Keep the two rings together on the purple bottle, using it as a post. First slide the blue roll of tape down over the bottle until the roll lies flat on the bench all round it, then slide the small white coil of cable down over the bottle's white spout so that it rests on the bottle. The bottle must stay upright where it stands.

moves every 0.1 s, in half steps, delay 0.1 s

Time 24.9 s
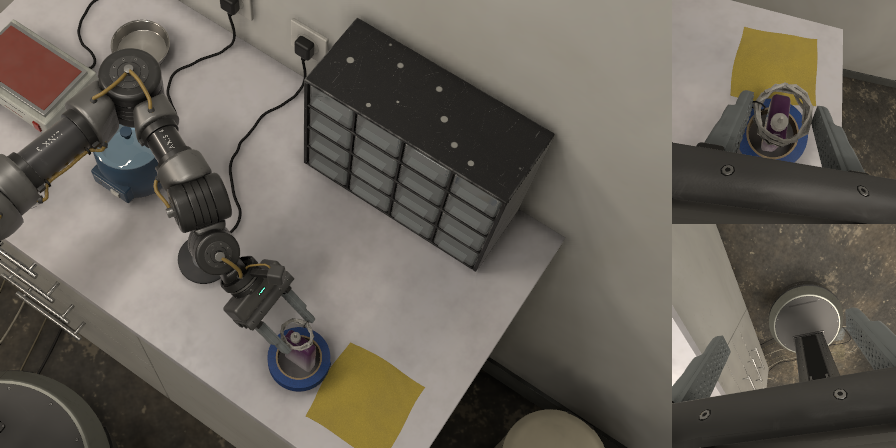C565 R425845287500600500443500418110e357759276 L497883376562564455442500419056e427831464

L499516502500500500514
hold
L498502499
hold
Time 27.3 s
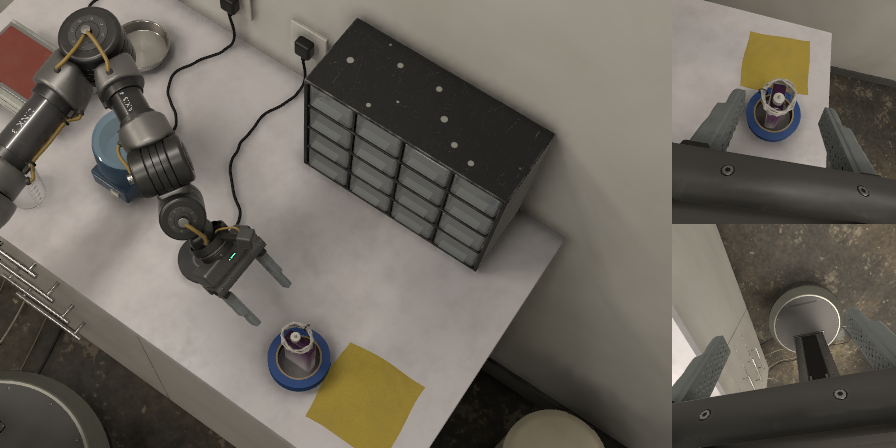C565 R425845287500600500443500418110e357759276 L485865384562564455442500419070e416813471

done
